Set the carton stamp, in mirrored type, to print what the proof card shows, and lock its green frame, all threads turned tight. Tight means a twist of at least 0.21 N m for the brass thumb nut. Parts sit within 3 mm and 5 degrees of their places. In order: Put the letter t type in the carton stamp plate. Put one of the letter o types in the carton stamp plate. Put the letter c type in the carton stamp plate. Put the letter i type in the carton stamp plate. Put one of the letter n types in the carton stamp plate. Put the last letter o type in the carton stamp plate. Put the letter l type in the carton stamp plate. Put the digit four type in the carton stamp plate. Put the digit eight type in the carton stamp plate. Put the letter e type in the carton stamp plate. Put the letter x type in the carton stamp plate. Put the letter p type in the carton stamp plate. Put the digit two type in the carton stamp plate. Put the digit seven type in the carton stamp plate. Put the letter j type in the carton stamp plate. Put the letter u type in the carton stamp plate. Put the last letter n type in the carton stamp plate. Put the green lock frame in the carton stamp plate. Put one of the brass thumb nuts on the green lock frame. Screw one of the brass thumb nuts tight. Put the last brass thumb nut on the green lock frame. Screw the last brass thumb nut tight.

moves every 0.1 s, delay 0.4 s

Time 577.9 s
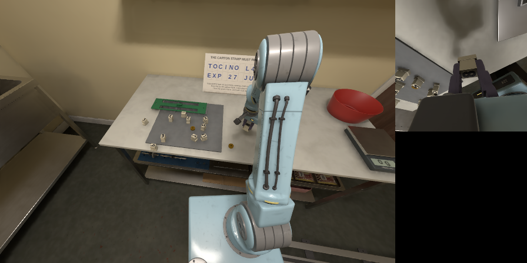C550 R569639373500600500579500439025e547531320

R530506495500496500500
R521508496500496500500
R511507499
R503506500500498500500
hold
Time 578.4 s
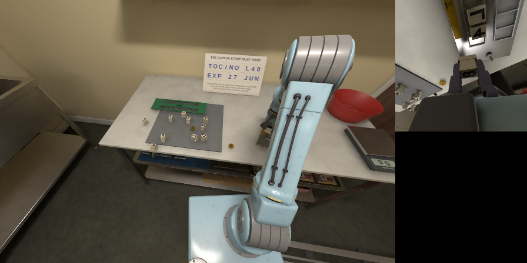C550 R594640370500600500584500446025e560534322

R500501500
hold
hold
hold
hold
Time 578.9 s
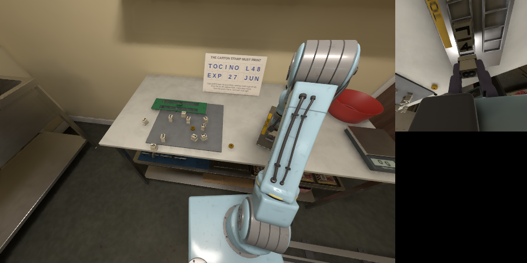C550 R598643369500600500586500449025e563535323

hold
R501502500
R501506500
R501514500
R500520500
R500519500
R500514500
R500511499
R500508500
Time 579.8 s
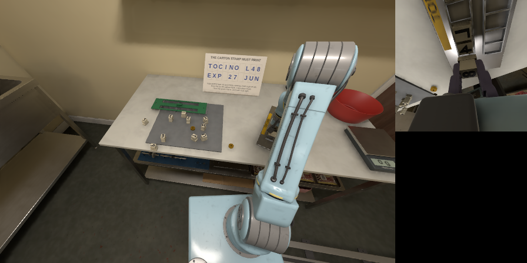C550 R599648369500600500586500449025e564538326

R500505500
hold
hold
R500501500500500500512
hold
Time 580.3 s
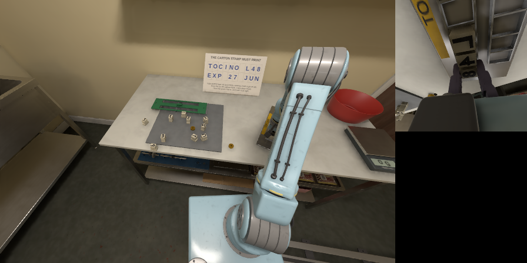C550 R598654369500600500586500449025e566540329

hold
hold
hold
hold
R500500500
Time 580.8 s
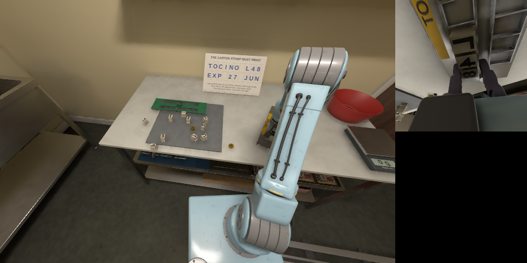C550 R598654369500600500586500449037e566540329

R498499501
R497492502
R498482502
R496475500500501500496
R490473500500503500500
R474478500500507500500
R453487500500510500500e465488491
R439495500500511500500
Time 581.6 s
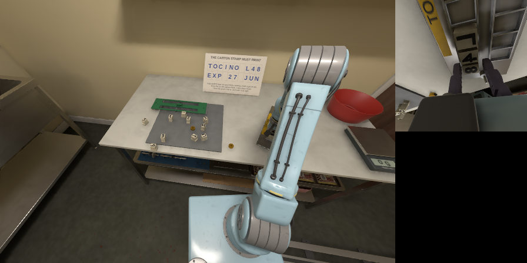C550 R597649370500600500586500449037e563537325

R435499501500511500500
R436500500500511500500
R434500500500511500500
R434500500500511501500
R435500500499511501500
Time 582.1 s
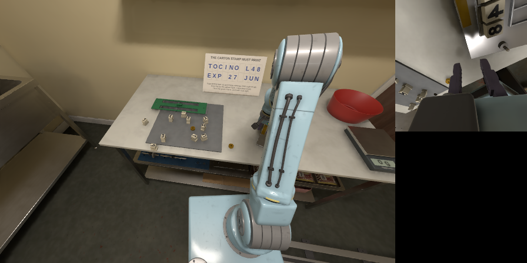C550 R575641370500600500577500436033e546531320

R435500500499511500500
R435500500500511500500
R435500500500512501500
R434500500500512501500
R436501501500511500500
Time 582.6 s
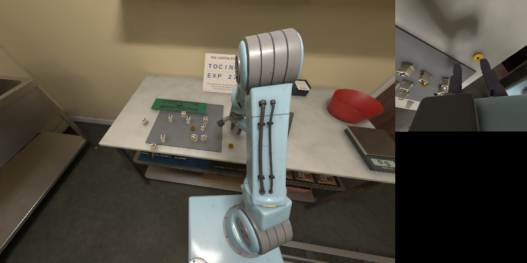C550 R539641370500600500562500421033e525531315

R437501500500511500500
R436500500500511501500
R436500500500511501500
R435501500500511500500
R435501500500511500500
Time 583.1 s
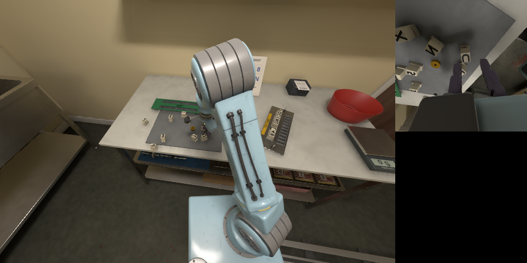C550 R504641370501600500543500410033e505535310

R441502500500511501500
R452505500500511501500
R465509500500511500500
R477513500500511500500
R488512501501509501500
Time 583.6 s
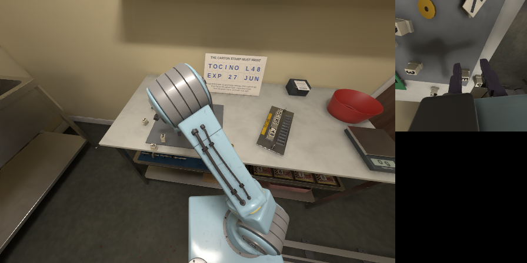C550 R468641370501600500522500402033e486545306

R496509500501507501500
R500505500500504500500
hold
hold
hold
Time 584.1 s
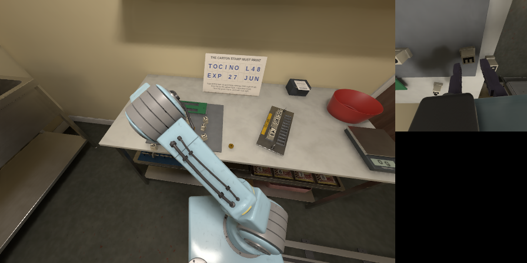C550 R454647370500600500503500400033e478552305

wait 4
R500502500
R501506500
R501513500
R500518500
R500516499
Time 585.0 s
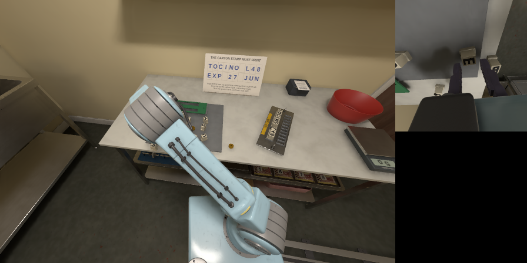C550 R454648370500600500500500400033e478553305

R500511498
R500505498
hold
hold
R500500500500500500467
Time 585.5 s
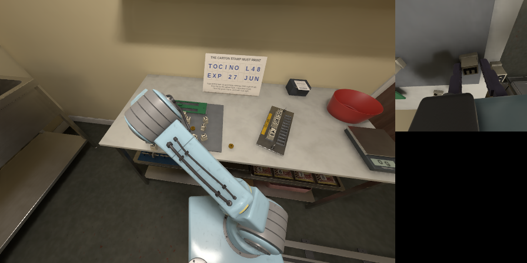C550 R454655369500600500500500400033e476556307

hold
hold
hold
hold
hold
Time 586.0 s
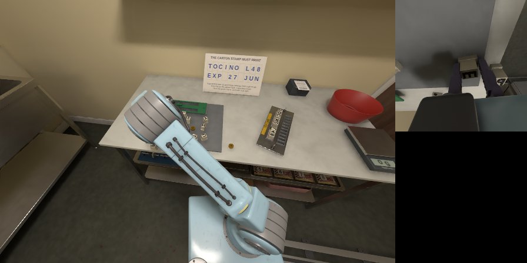C550 R454656369500600500500500400026e476556307

hold
hold
R500492500
R500482500
R502471501500499500500
R508465502500497500500e511483491
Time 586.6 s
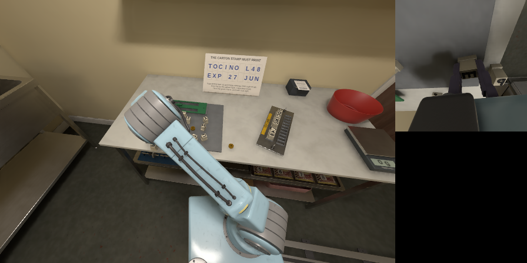C550 R454656369500600500500500400025e476556307

R528471506500495500500
R548482510500493500500
R558491514500491500500
R559497513500491500500
R560500513500492499500
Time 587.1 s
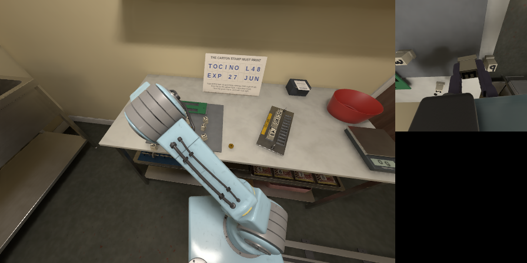C550 R460641370500600501505501400025e482548304

R560500513500492499500
R559499513500492500500
R560500513500492500500
R559500513500491500500
R559500513500491500500
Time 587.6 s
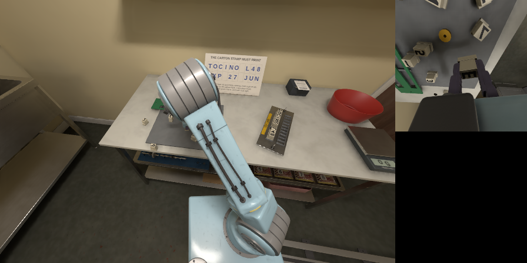C550 R492639378500600501521501402025e499540312

R561499514500492499500
R560500514500492499500
R559500513500492500500
R559500513500492500500
R559500513500492500500
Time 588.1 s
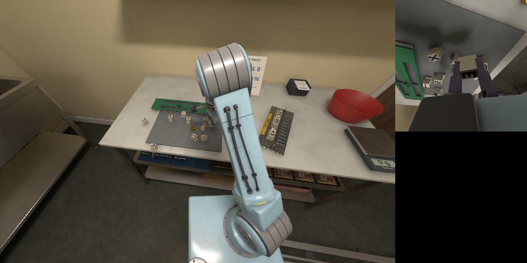C550 R525639385500600500537500407025e516537321

R560500513500492500500
R561500513500491500500
R560499513500491499500
R558500513501492499500
R559500513501492500500
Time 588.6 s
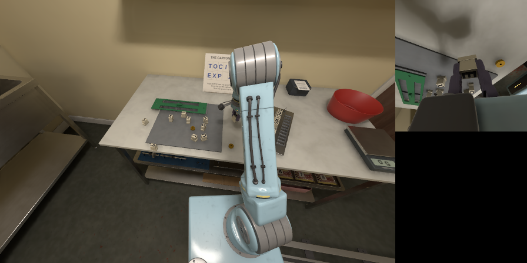C550 R558639392500600500551500414025e535540330

R561500513500492500500
R561500513500492500500
R559500513500492500500
R560500513501492500500
R560500513501492500500
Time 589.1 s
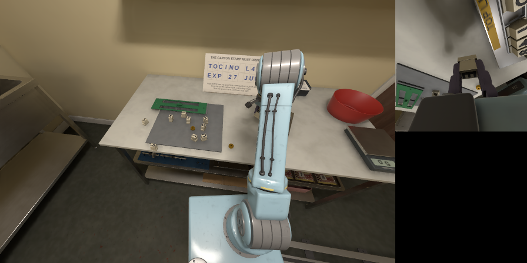C550 R591639399500600500565500424025e556548338

R558500513500491500500
R551502511500491499500
R541505509501492499500
R530506506501492500500
R520509505500492500500
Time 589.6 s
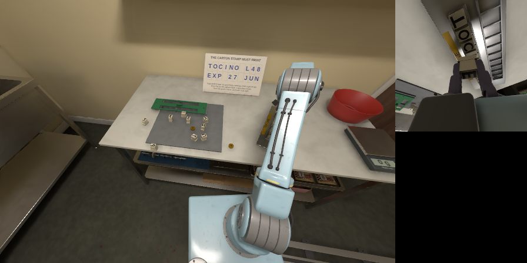C550 R624639407500600499577500436025e579563344

R510508503500494500500
R503506501501496500500
hold
R500500500
hold
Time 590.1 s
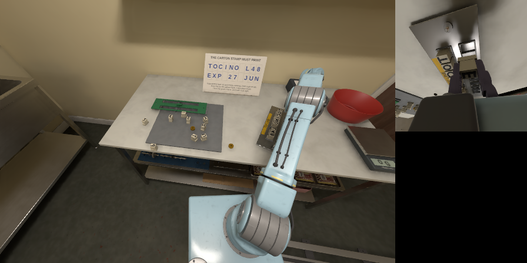C550 R639642410500600500585500448025e591577346

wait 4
R501503500
R502507499
R501516499
R500522500
R500521500
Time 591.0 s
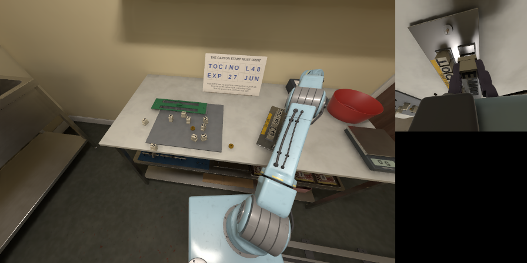C550 R639643410500600501586500449025e591577346

R500514500
R500510500
R500509500
hold
R500502500
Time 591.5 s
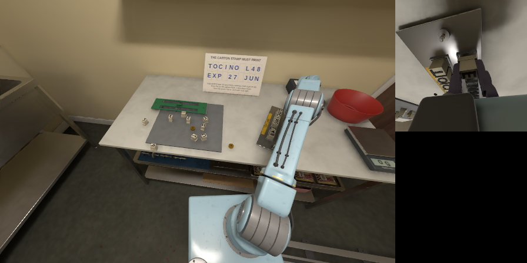C550 R640652410500600501586500449025e592580347

hold
hold
R500502500500500500512
hold
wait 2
R499500500
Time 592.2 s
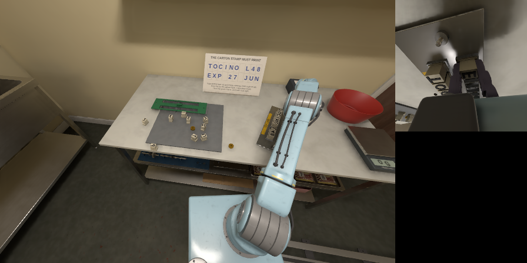C550 R640655410500600500586500449025e592581348

R497499502
R497492502
R498482501
R496475500500501500496
R491474500500502500500
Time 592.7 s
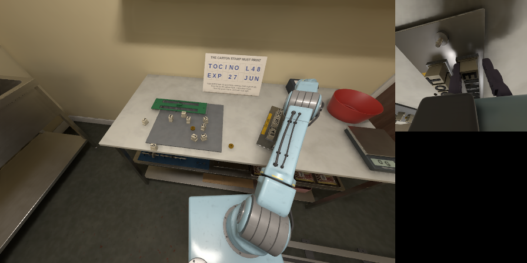C550 R639655410500600500586500449037e591581348

R475478499500504500500
R454486498500506500500e464466499
R439493498499506500500
R436498497499507500500
R436499496500507500500
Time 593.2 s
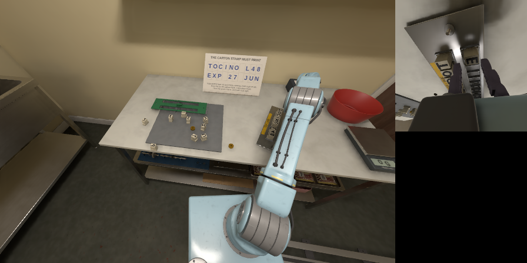C550 R636644410501600501585500447033e586572346

R436500496500507501500
R436500497500507501500
R436500497499507500500
R436500496499507500500
R437500496500507500500
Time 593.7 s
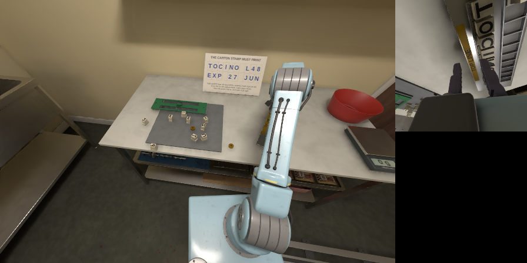C550 R599641408500600501576500435033e563556344

R437500497500507500500
R436500497499507500500
R437500496499507500500
R438500496500507500500
R436500497500507501500
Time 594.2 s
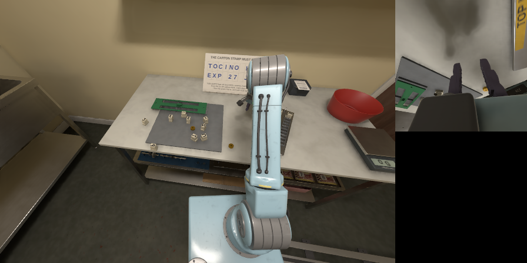C550 R568641406500600501568500426033e541549340

R436501497500506501500
R443502497500506500500e464505493
R452504497500507500500
R463508498500507500500
R477512499500507500500
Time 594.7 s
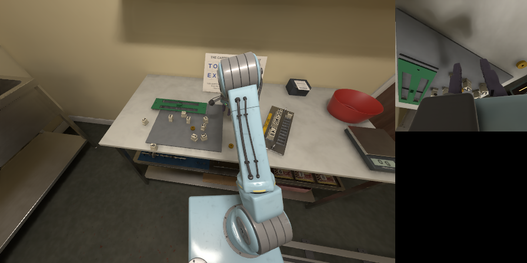C550 R529642404500600500556500417033e521548335

R487511500500506501500
R496508500500504501500
R500505500500502500500
R500502500
hold
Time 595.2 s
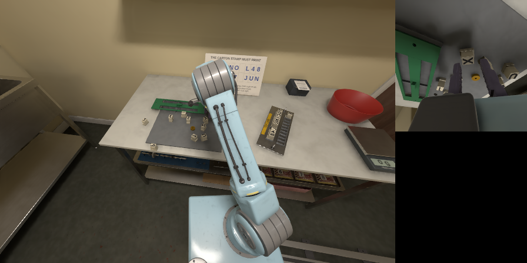C550 R512646403500600500546500411033e509552334

hold
hold
hold
hold
hold
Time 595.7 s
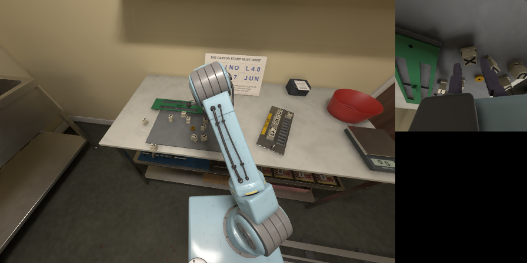C550 R511647403500600500543500410033e508553334

R501503500
R502506499
R501513499
R500518499
R501516499
R501510498500499500467
R501505499
hold
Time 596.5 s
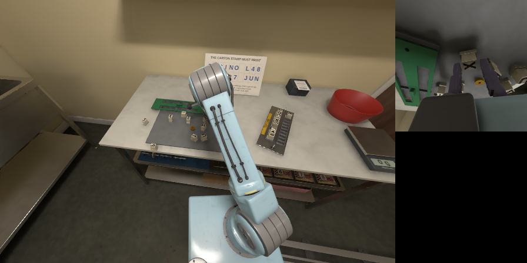C550 R512654403500600500543500410033e508555336

R500500500
hold
hold
R500499500
R500492500
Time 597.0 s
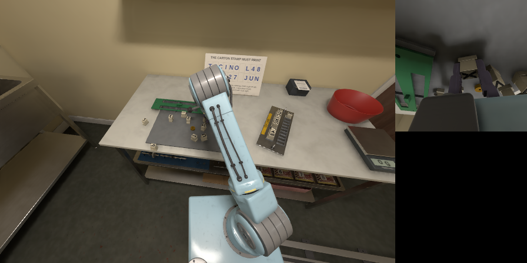C550 R512656403500600500544500410025e508556337

R500482500
R502471500500499500500
R508465500500498500500
R529471501500496500500
R551482501500494500500
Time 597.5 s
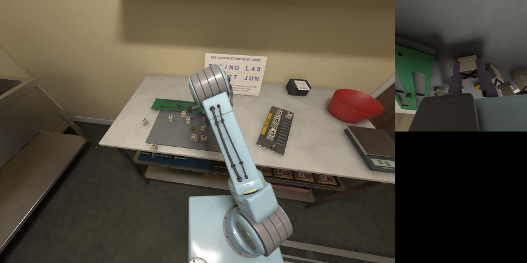C550 R512652403500600500544500410025e508554336

R561493501499493500500
R562497501500493500500
R561500501500493500500
R564500501500493500500
R563500501500493500500
